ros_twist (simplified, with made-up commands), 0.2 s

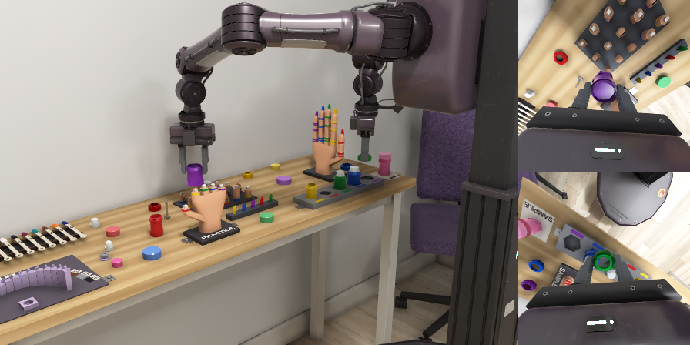R 322 -40 879, 0 0 -100, -62 79 0, 40. L 526 422 892, 0 0 -100, -75 -66 0, 46. Base. Camera -686 1259 1364, 71 -63 -31, -66 -75 -1

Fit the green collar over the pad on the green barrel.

right_twist: {linear: {x: 0.038, y: 0.046, z: -0.022}, angular: {x: -0.02, y: -0.03, z: 1.69}}
right_gripper: {position: 0.035}
left_twist: {linear: {x: 0.000, y: 0.000, z: 0.000}, angular: {x: 0.00, y: 0.00, z: 0.00}}
left_gripper: {position: 0.042}
cmd_vel: {linear: {x: 0.000, y: 0.000}, angular: {z: 0.00}}
